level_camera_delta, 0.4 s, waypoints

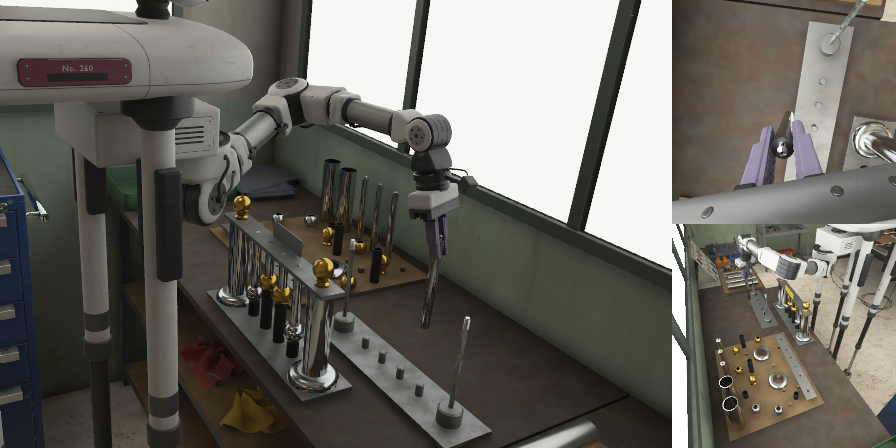R 241 480 1152, 20 97 -15, -60 0 -80, 18. Base. Camera 1563, 3 36 93, 100 -9 0

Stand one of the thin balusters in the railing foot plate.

R499522407500502500482 B500500500
